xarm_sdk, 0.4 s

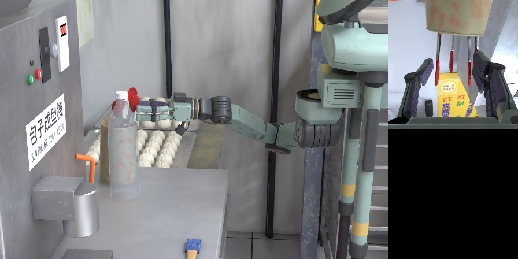R 753 -9 227, 97 24 6, -24 97 -10, 68. Camera 405 1840 763, 10 -95 -31, -100 -10 0
arm.set_servo_cartesian([753.5, -9.2, 227.1, -58.0, 83.4, -44.1])
arm.set_gripper_position(485)

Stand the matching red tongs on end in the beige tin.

arm.set_servo_cartesian([717.5, -18.5, 280.6, -58.4, 83.5, -44.4])
arm.set_gripper_position(528)
